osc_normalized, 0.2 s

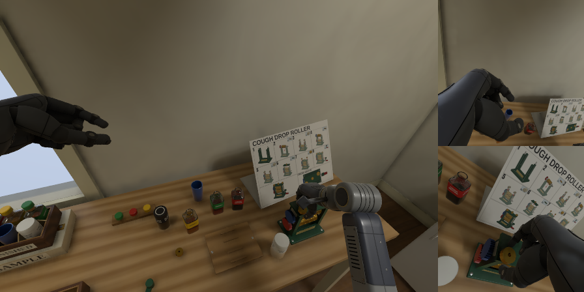R 513 -258 178, 0 0 -100, 99 16 0, 20, tips 14 22 124, 15 71 125, 7 43 71, -10 41 61, -21 39 57. L 378 204 572, 41 -71 -57, -87 -50 0, 19, tips 15 -23 124, 15 -70 126, 6 -44 74, -10 -40 66, -21 -39 59. Base. Camera 119 4 753, 78 3 -63, 4 -100 0

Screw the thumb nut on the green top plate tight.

[0.000, 0.000, 0.000, 0.000, 0.000, 0.000, 0.58, 0.000, 0.000, 0.000, 0.000, 0.000, 0.000, 0.003, -0.004, 0.006, 0.000, -0.003, 0.013, -0.003, 0.000, 0.006, 0.000, 0.000, 0.000, 0.000, 0.000, 0.000, 0.61, 0.000, 0.000, 0.000, 0.000, 0.000, 0.000, 0.000, 0.000, 0.000, 0.000, 0.000, 0.000, 0.000, 0.000, 0.000, 0.000, 0.000, 0.000]
